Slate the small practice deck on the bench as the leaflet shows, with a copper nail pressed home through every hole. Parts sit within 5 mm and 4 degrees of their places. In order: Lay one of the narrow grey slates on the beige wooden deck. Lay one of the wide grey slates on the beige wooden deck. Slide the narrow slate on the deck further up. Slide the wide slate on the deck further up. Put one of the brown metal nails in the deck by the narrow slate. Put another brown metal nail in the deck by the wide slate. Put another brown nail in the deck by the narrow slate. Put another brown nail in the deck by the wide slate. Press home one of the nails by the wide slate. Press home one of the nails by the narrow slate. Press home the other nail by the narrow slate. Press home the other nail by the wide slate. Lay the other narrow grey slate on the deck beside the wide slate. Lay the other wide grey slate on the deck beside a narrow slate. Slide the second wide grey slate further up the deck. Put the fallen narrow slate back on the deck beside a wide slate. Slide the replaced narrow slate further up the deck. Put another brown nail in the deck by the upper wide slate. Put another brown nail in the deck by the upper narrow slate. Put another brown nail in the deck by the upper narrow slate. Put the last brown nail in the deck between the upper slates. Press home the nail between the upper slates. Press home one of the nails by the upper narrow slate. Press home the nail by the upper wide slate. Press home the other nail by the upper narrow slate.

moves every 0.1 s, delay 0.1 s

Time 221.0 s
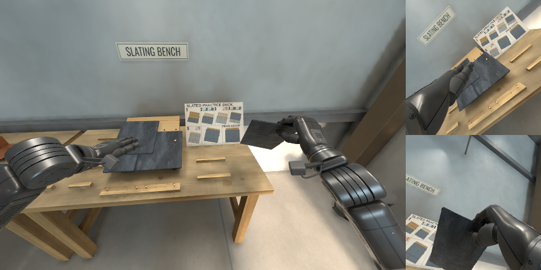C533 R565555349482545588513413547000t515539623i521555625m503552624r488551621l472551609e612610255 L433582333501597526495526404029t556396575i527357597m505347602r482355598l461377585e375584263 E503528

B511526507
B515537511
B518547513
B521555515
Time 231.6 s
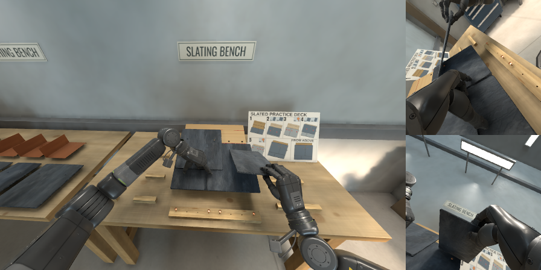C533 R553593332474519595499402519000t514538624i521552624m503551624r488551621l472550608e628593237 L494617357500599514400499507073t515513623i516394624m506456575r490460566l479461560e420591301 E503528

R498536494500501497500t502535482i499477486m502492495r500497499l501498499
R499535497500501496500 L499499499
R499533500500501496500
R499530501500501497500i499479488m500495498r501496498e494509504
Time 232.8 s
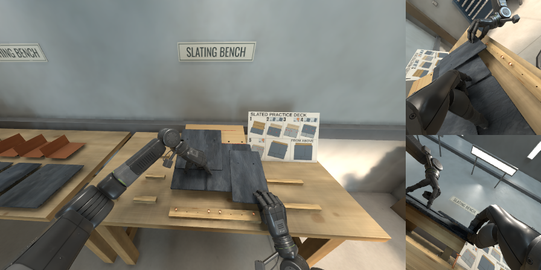C532 R553622332480515597489401513001t513536624i521551623m505554624r487552622l473551609e621606239 L494617357500599514400499507072t515512623i516394624m506456575r490460566l479461560e420591302 E503528

R500508503t500499500i501500500m500500501r500501500 L499498499
R500507503493500498500i500501500m500501500r500501500l500502500 L499495494
R500503502493501498500t500502499i500502500m500502500r500502500l500503500 L499490488
R500500501494501499500t500503499i500502500m500502500r500502500l500503500 L498485487
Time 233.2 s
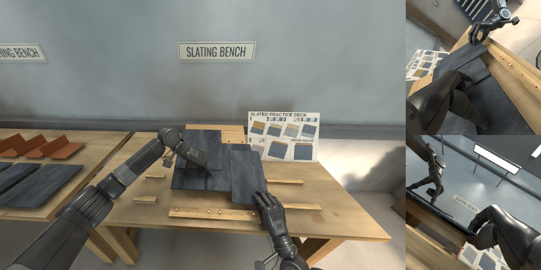C533 R553625332480519596487402517010t514529625i521553624m505555625r487553622l473551609e620606238 L494616356500599514400499507072t515512623i516394624m506456575r490460566l479461560e420591301 E503528

R499500500495500499500t500501499i500506500m500507500r500508500l499506500 L498483489
R499500500496500499500t501495499i500514501m500512500r499519500l499516501 L499488494
R500500499497500499500t501493499i500517501m500515500r501517499l499514501
R501501491i500512501m500509501r501510499 L499499499
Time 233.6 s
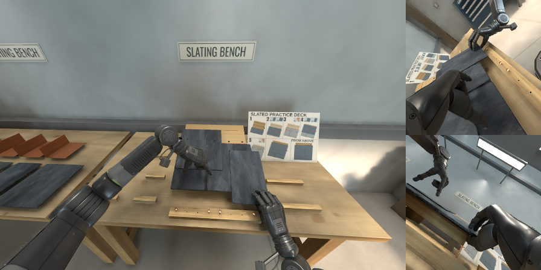C532 R553626333481526595486404523023t514526624i521564625m505565624r486567622l472563609e622604238 L494611352500599514400499507072t515512623i516394624m506456575r490460566l479461560e418590301 E503528

R502503482499500500500t500498500i500503500m499503501r501501500l501506500
R503505477
R503505476i500498500
R503505479l500502500
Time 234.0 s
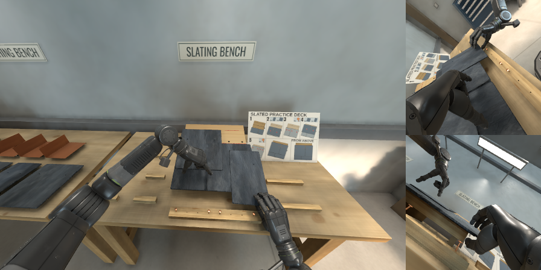C532 R554628326481527594486404525033t515523624i521571625m504571625r487571622l473572610e624602233 L493611352500599514400499507072t515512623i516394624m506456575r490460566l479461560e418590301 E503528

R502504482
R501502489
hold
hold
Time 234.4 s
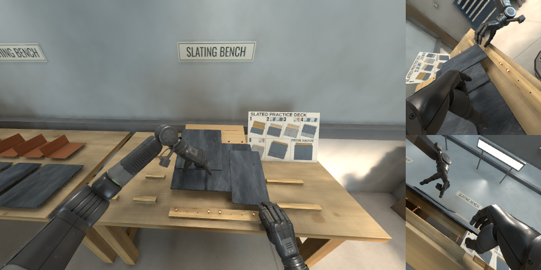C532 R555630320481527594486404525033t515523624i521570625m504571625r487571622l472573610e625601231 L493611352500599514400499507072t515512623i516394624m506456575r490460566l479461560e418590301 E503528

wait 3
R500500501
hold
hold
R499499499
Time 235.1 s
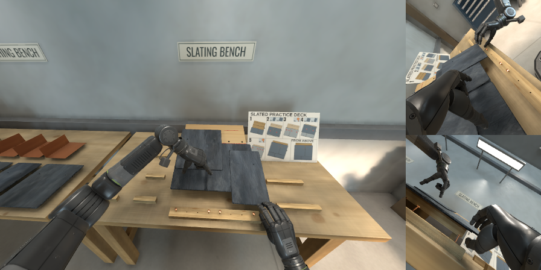C533 R555630320481527594486404525033t515523624i521570625m504571625r487571622l472573610e625601231 L493611352500599514400499507072t515512623i516394624m506456575r490460566l479461560e418590301 E503528

hold
R499497498
R499486494
R499475490499500499500
R498472490494498498500
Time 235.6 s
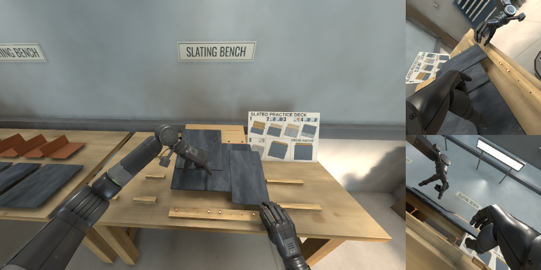C533 R555626318481527594486404525033t515523624i521570625m504571625r487571622l472573610e625600231 L493611352500599514400499507072t515512623i516394624m506456575r490460566l479461560e418590301 E503528

R498476494489496497500
R497484499485495495500
R497493502484495494500
R497496504483495494500
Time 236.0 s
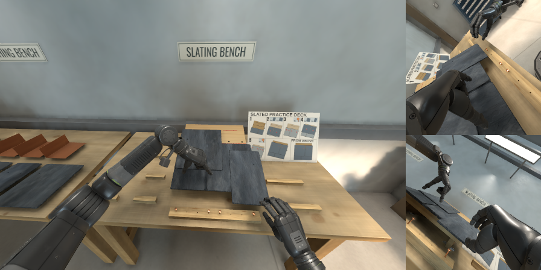C532 R555619317479544587479411540033t515523624i521570625m504571625r487571622l472573610e631588229 L493611352500599514400499507072t515512623i516394624m506456575r490460566l479461560e418590301 E503528

R497497505483494494500
R496497505482494494500
R497497504482495495500
R497497503482495495500
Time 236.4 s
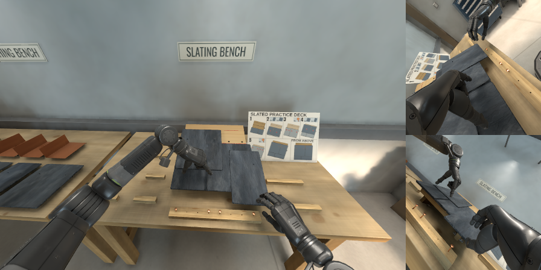C532 R553619318477567571467426559033t515523624i521570625m504571625r487571622l472573610e635579230 L493611352500599514400499507072t515512623i516394624m506456575r490460566l479461560e417590301 E503528

R497498504483494495500
R496498503483494495500
R496498502483495494500
R496498501484495494500
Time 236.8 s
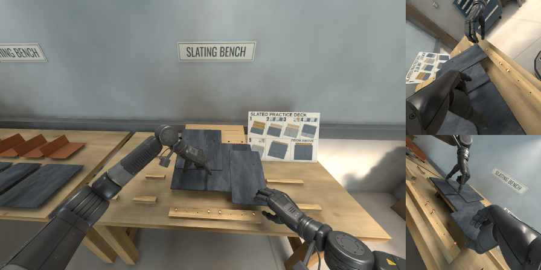C533 R552619319478585547456448573033t515523624i521570625m504571625r487571622l472573610e636572234 L493611352500599514400499507072t515512623i516394624m506456575r490460566l479461560e417590301 E503528

R496499502484494494500
R496499501485492494500e498490519
R496499501486490493500e497490521
R495498500488488492500
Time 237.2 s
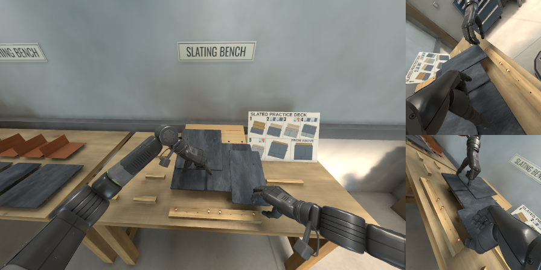C533 R551620319482594528446467577033t515523624i521570625m504571625r487571622l472573610e635569240 L493611352500599514400499507072t515512623i516394624m506456575r490460566l479461560e417590301 E503528

R494499499489486492500
R494499499492484493500
R495499499495483493500
R496499499498482493500
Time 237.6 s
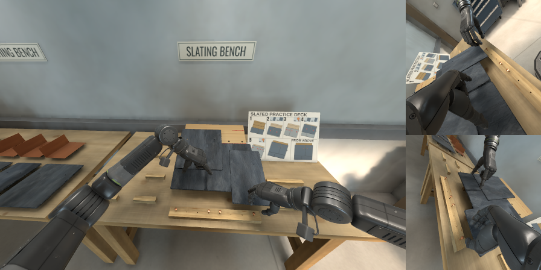C533 R550620319490599511425485565033t515523624i521570625m504571625r487571622l472573610e633566250 L493611352500599514400499507072t515512623i516394624m506456575r490460566l479461560e417590301 E503528

R496499498500482494500
R496499499501482495500
R496499499502482495500
R496499499503481495500
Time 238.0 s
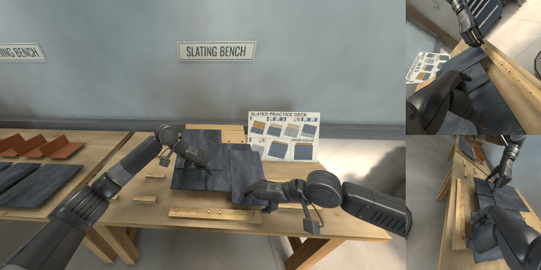C533 R549620319495599509411491545033t515523624i521570625m504571625r487571622l472573610e632566254 L493611352500599514400499507072t515512623i516394624m506456575r490460566l479461560e417590301 E503528

R496499499503481495500
R496499500502483495500
R496500500502484496500
R497500500502486497500
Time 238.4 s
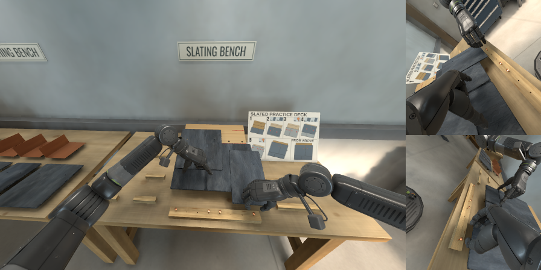C533 R547620319499599512402497520033t515523624i521570625m504571625r487571622l472573610e630567259 L493611352500599514400499507072t515512623i516394624m506456575r490460566l479461560e417590300 E503528

R498499499501490497500e497498507
R499499499501495498500
R499499499
hold
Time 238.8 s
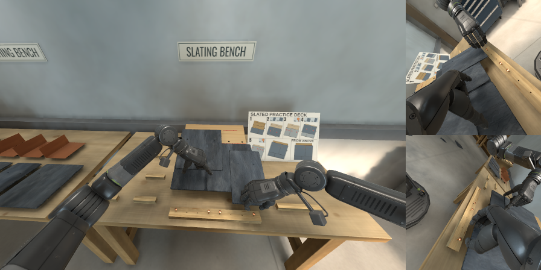C533 R547620319501599514400499508033t515523624i521570625m504571625r487571622l472573610e628567262 L493611352500599514400499507072t515512623i516394624m506456575r490460566l479461560e417590300 E503528

R499499499500500500500
hold
Rt501499501i500503501m500499499
Rt500491502i499512502m501488492r500494497l500498499
Rt500479502i496524502m501478477r501480484l503483494
Rt500471499i495529498m502478463r502470464l507468478
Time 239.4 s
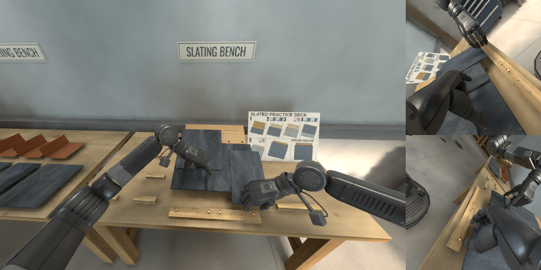C533 R547620319500599514400499508038t515518626i520578627m504563620r487567620l473571609e628567262 L493611352500599514400499507072t515512623i516394624m506456575r490460566l479461560e417590300 E503528

Rt500474497i495522496m503488462r502478456l506470461
Rm502494477r502490465l503485461
Rm500499489r501499480l500497473
Rm500499494l500500491
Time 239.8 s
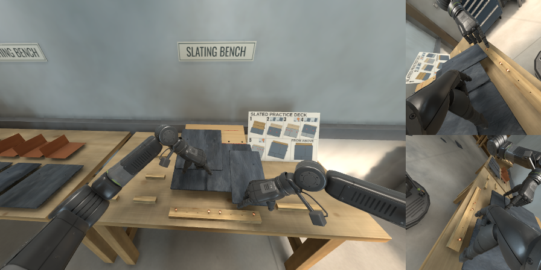C533 R547620319500599514400499508070t515489623i515605624m507544579r490540572l479538567e628567262 L493611352500599514400499507072t515512623i516394624m506456575r490460566l479461560e417590300 E503528

Rr500500496l500500495
Rl501500498
hold
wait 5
R500508503 L500502502
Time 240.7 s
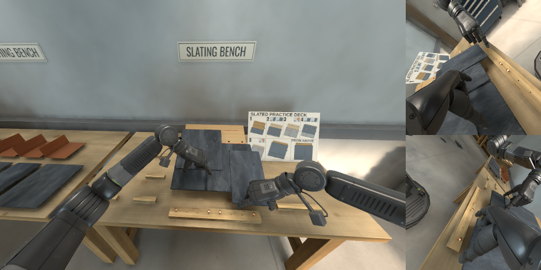C533 R547620319500599514400499508072t515488623i515605624m506544574r490540566l479539560e628567262 L493611352500599514400499507072t515512623i516394624m506456575r490460566l479461560e417590300 E503528

R500516507 L500505504
R500517508500499500500 L500507505
R500512507 L500506506
R499507506 L501506506500499500500
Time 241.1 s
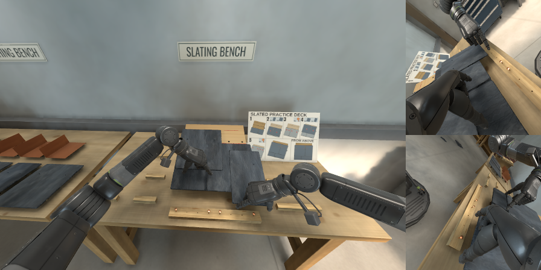C533 R547626321500599514400499507072t515488623i515605624m506544574r490540566l479539560e627569263 L494613353500599514400499507072t515512623i516394624m506456575r490460566l479461560e418590301 E503528

R499503507 L501506505
R498497510 L500506505
R497494514 L499505505
R496491518i500501500 L499503503500499499500
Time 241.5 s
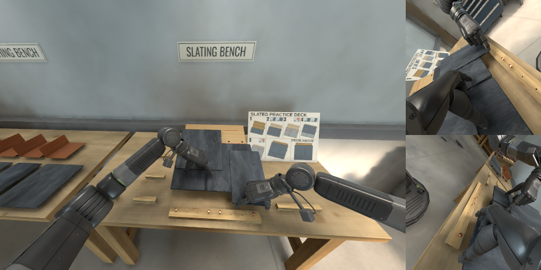C533 R547628325500599513400499507072t517488623i515605624m506544574r490540566l479539560e625571266 L494616356500599513400499506072t515512623i516394624m506456575r490460566l479461560e420591301 E503528

R495491519
R495491518t496500500e491496515
R495490518 L499499499
R495490518t495501500i499501499
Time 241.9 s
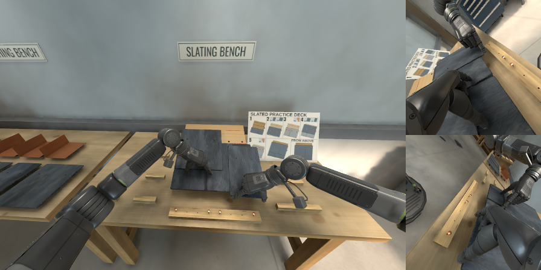C533 R546625332500599513400499507072t518487623i516605624m506544574r490540566l479539560e622570271 L494617357501599513400500505072t515512623i516394624m506456575r490460566l479461560e420591301 E503528

R494491519t495501500
R495492519t494501500
R495492520i498503499
R495493519i498505498
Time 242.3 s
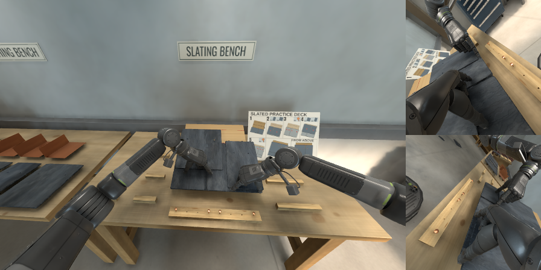C533 R544622341500599513400499507072t517487623i516603625m506544574r490540566l479539560e617569278 L494617357501599514400500505072t515512623i516394624m506456575r490460566l479461560e420591301 E503528

R496493519501499499500t494502500i498505498
R496493519
R496493517i498502499
R498495511t494501500
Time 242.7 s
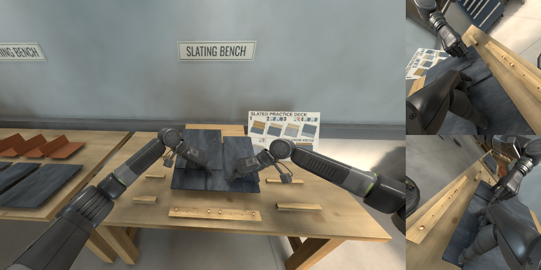C533 R542619347501599514400500506073t516488623i515607623m506544574r490540566l479539560e613569282 L494617357501599513400500505072t515512623i516394624m506456575r490460566l479461560e420591301 E503528

hold
R500499501500500500500i499500500
R500499500
R499499501i499499500
R499497507
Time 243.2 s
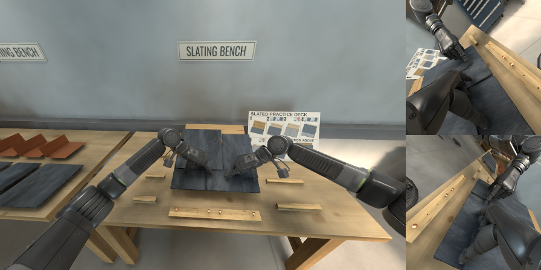C533 R542618350501599514400500507073t515488623i515607623m506544574r490540566l479539560e612569283 L494617357501599513400500505072t515512623i516394624m506456575r490460566l479461560e420591301 E503528

R499494514i499499500e491496509
R499493518e488495511
R499494517
R499495511t496501500i499499501
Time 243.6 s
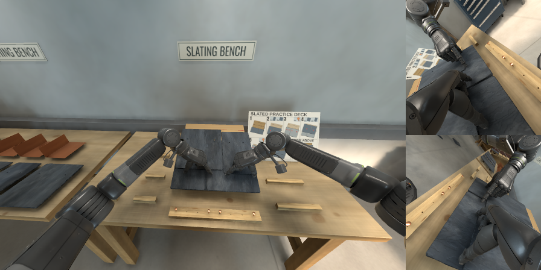C533 R542617355501599513400500506073t515488623i515607623m506544574r490540566l479539560e609568286 L494617357501599513400500505072t515512623i516394624m506456575r490460566l479461560e420591301 E503528

R500497505 L500500499
hold
Ri499499500
R500499501
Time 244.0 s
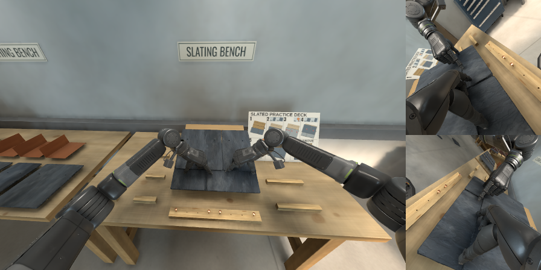C533 R541616357501599513400500506072t515487623i515605624m506544574r490540566l479539560e607568288 L494617357501599513400500505072t515512623i516394624m506456575r490460566l479461560e421591301 E503528

hold
hold
R500496497 L499496496
R500493492t498504501i499497501 L499493491t500497501i500503501
R500491490t500508502i500492501 L499491489t500491502i499508502
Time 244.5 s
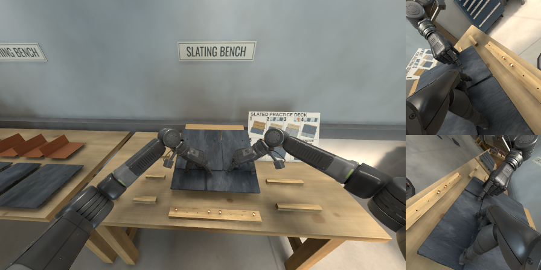C533 R541616357501599514400500506070t513488623i515602625m506544574r490540566l479539560e607568287 L494616356501599513400500505072t515512623i516394624m506456575r490460566l479461560e420591301 E503528

R499490489t502511501i500489500 L498490489t500488501i500511501
R498488488500501500500t502512500i500490498 L497488488500499500500t500488500i500513500
R496488487500503500500t501510496i500491491 L496488488500497500500t500491498i500512494
R492492488500506501500t501509491i501489483 L493493489501494499500t500491492i500512486
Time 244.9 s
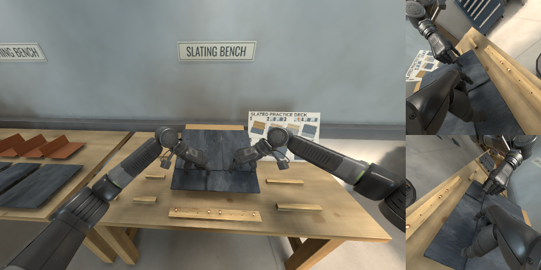C533 R541612352501599514400500508050t515502624i515589624m506544574r490540566l479539560e610566285 L494612351501599514400500504051t515499624i515409625m506456575r490460566l479461560e418591300 E503528

R490498490500508501500t501512484i501489485 L491498491501492499500t501488485i501512484
R487502490500510501500t501510486i502490491 L488501492500490499500t500490484i501510488
R487502489501512501500t501511490i502490497 L487502492500488498500t500491489i501510495
R487502489501513502500t501511496i501490499e505495496 L487502491500487498500t501489495i501509499
